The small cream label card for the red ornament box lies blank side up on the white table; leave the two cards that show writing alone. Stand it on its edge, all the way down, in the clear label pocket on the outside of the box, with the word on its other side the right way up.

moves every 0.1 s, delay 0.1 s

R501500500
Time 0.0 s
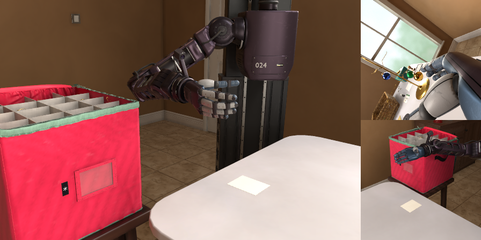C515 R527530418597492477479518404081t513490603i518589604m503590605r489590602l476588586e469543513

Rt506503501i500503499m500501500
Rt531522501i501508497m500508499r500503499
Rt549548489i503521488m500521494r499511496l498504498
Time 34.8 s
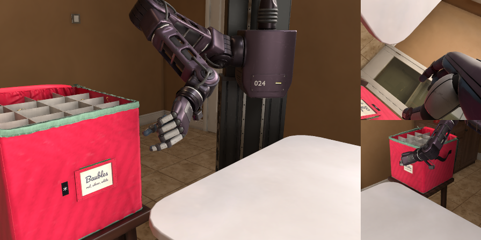C515 R483556415412542480532523408031t513509604i513569605m505537562r491534555l482533550e478488482

hold
hold
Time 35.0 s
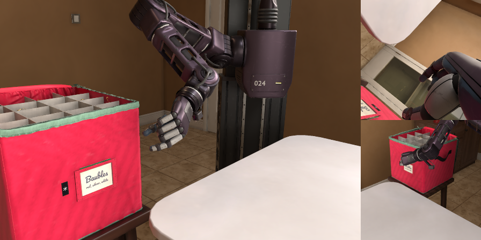C515 R483556415412542480532523408031t513509604i513569605m505537562r491534555l482533550e478488482

hold
hold
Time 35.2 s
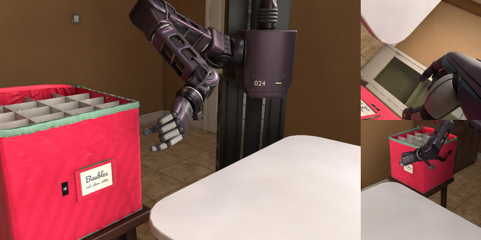C515 R483556415412542480532523408031t513509604i513569605m505537562r491534555l482533550e478488482

hold
hold
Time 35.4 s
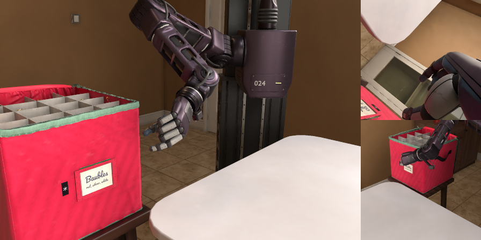C515 R483556415412542480532523408031t513509604i513569605m505537562r491534555l482533550e478488482

done
